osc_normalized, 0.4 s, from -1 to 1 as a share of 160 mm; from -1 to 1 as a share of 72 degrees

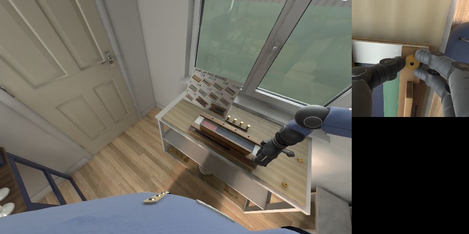R 498 -397 831, 0 1 -100, -92 38 0, 14, tips 0 -20 176, 15 17 178, -15 17 178. Base. Camera 130 10 1516, 63 15 -76, 23 -97 -1

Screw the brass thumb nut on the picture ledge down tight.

[-0.012, -0.012, -0.004, 0.002, 0.007, -0.506, 0.99, 0.000, -0.030, 0.014, 0.000, 0.030, 0.010, 0.000, 0.039, 0.016, 0.000, 0.000, 0.000]
